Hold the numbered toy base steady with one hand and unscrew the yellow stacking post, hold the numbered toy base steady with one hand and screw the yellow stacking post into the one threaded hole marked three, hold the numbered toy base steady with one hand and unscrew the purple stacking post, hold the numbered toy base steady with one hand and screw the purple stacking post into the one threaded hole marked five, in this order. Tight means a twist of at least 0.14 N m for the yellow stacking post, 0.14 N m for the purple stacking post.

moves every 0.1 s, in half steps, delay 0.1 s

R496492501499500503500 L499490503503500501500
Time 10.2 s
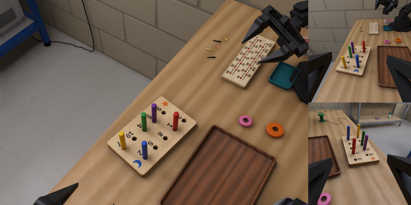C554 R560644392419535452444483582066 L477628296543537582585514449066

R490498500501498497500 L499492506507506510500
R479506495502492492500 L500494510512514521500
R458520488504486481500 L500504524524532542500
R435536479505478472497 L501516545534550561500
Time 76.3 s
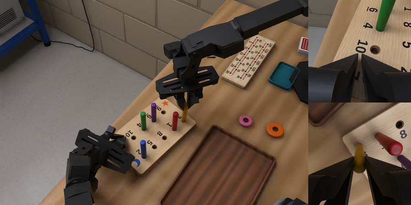C554 R519672375503600504403504477013 L481689358537569562582507443004

R499470496499642513500
R498470497499642513500
R497470495499636513500
R497470495498612511500
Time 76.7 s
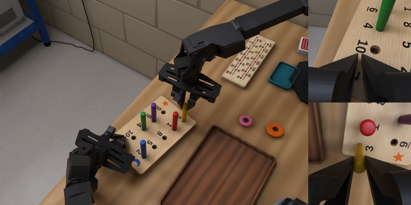C554 R520673375503600504426500567013 L481689358537569562582507443004

R496470493498582511500
R497470495498548508500
R495470496498524508500
hold
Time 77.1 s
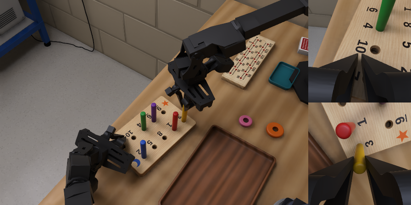C554 R520673375503600504454498589013 L481689358537569562582507443004

hold
R494482499498500504500
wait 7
R494482499499500506510
hold
hold
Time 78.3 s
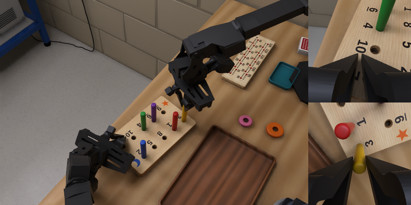C554 R520673375503600504454498589023 L481689358537569562582507443004

hold
R496482498496500505500
R496478498485498510500
R497474495470494513509
R498472497449488520500
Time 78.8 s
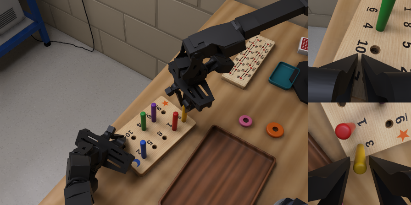C554 R520673374503600502454500589023 L481689358537569562582507443004

R498470494430484526513
R496478491418482529500
R495486486411482529504
R497498481411484526500
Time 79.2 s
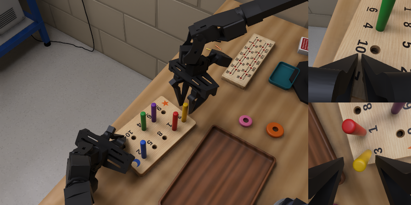C554 R521674373496593464441527576042 L481689357537569562582507443004

R496506476413486525500
R493514476419490519500
R494516477426490516500
R495508482441494513500
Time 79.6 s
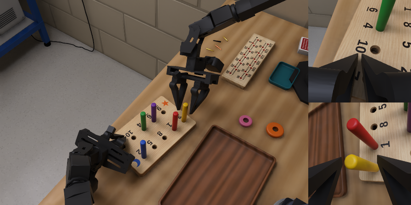C554 R521676370492570429429546553042 L481689357537569562582507443004

R495502486456496510500
R496498491
hold
hold
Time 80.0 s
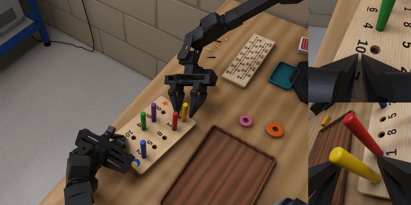C554 R521679368492548413424554537042 L481689357537569562582507443004

hold
R498492501497500502460
R498492501497500502460
R498492501498500501460
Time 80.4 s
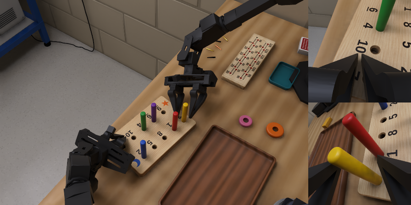C554 R521679368492547412424554536041 L481689357537569562582507443004

hold
hold
hold
R497492499498508489500
